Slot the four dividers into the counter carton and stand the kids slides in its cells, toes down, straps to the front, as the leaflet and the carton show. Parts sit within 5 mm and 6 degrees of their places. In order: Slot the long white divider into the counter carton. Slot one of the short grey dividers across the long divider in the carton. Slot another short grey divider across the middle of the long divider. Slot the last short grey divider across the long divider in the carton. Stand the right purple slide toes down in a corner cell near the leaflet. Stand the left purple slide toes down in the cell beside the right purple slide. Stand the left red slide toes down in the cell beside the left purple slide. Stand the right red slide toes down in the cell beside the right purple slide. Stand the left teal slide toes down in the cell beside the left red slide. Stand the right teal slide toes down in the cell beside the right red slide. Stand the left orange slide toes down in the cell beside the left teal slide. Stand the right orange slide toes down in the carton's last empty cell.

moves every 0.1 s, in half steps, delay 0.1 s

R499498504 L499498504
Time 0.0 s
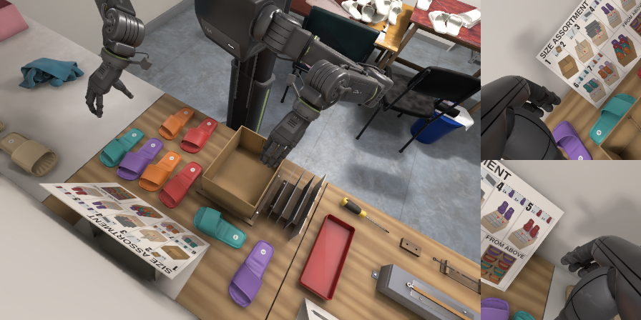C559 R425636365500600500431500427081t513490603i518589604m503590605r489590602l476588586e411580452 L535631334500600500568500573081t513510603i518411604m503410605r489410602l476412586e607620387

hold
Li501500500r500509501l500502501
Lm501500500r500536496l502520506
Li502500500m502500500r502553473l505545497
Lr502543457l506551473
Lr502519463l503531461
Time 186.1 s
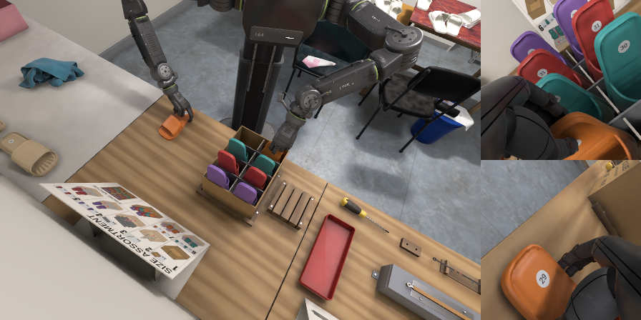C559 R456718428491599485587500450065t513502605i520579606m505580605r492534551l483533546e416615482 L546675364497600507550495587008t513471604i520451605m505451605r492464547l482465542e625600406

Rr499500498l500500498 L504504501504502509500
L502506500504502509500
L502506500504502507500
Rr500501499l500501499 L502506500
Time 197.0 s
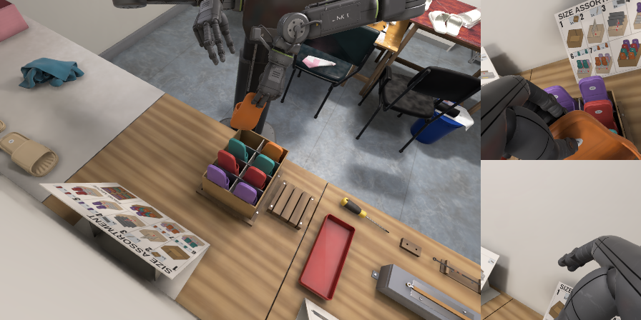C559 R499591369542577451469462413081t513490603i520585606m505589605r492534555l482533550e426599442 L523631376481598512518492598008t513471604i519451605m505451605r492464547l482465543e608570413

L509510531480544481500
L511514531482544481500e507492506
L509518529484542482500
L507534520487532485500
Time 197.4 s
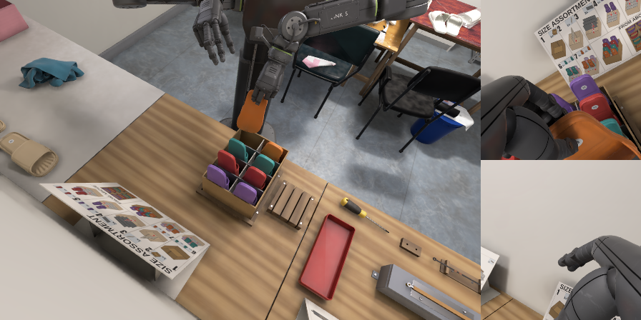C559 R499591369542577451469462413081t513490603i520585606m505589605r492534555l482533550e426599442 L525633380494600504540499592008t512471604i519451605m505451605r492464547l482465543e610569414

L503548511492522490500
L501542504
hold
L501510502
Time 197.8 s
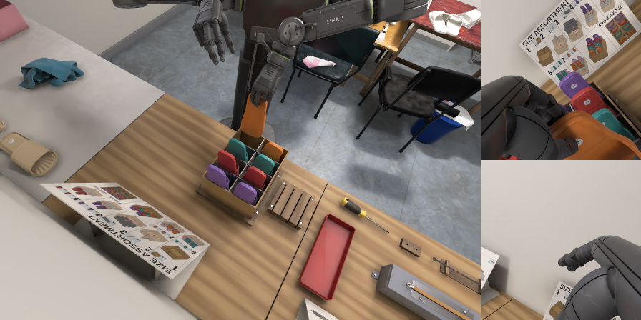C559 R499591369542577451469462413081t513490603i520585606m505589605r492534555l482533550e426599442 L525639381500600500550500586008t512471604i519451605m505451605r492464547l482465543e609571412

hold
hold
hold
L499526496501500502500
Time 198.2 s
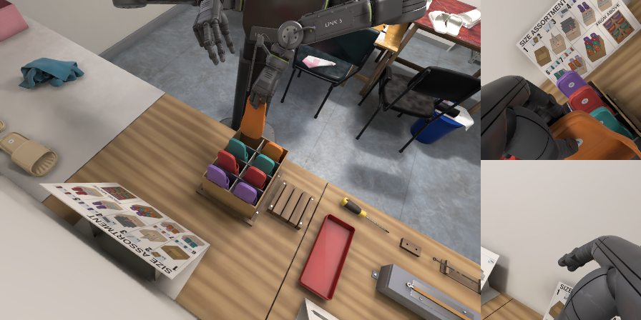C559 R499591369542577451469462413081t513490603i520585606m505589605r492534555l482533550e426599442 L525640381500600500551500586008t512471604i519451605m505451605r492464547l482465543e609571412

L496556491503500503500
L494586490e482548473
L494602490501500502500e476556470
L494608492e477568468
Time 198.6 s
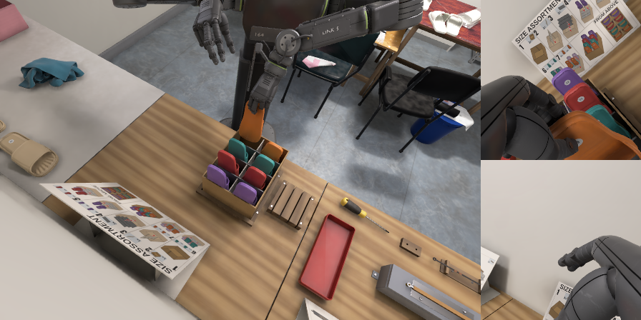C559 R499591369542577451469462413081t513490603i520585606m505589605r492534555l482533550e426599442 L524648380499600502551499586008t512471604i519451605m505451605r492464547l482465543e607578409

L495606495498500500500e484586465
L494598499497500497500e481586469
L494590501496500493500e482586473
L495580503496500493500e485582478
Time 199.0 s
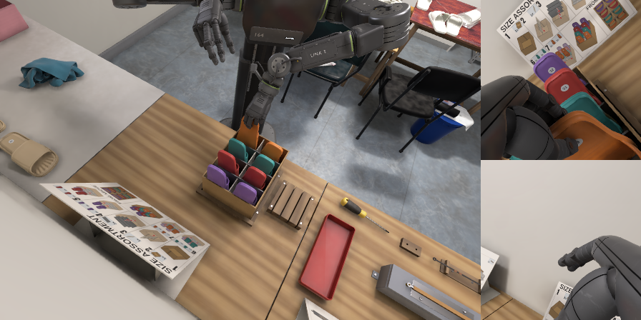C559 R499591369542577451469462413081t513490603i520585606m505589605r492534555l482533550e426599442 L523665378500600501551499586008t512471604i519451605m505451605r492464547l482465543e604590404

L493568502496500493500
L497546505
L499524504
Lt500487495m500505498
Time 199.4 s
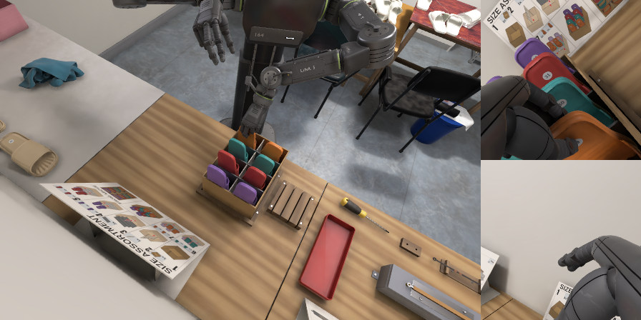C559 R499591369542577451469462413081t513490603i520585606m505589605r492534555l482533550e426599442 L522675378503600500551499586008t512471604i519451605m505451605r492464547l482465543e602598402

L501502502
hold
hold
hold
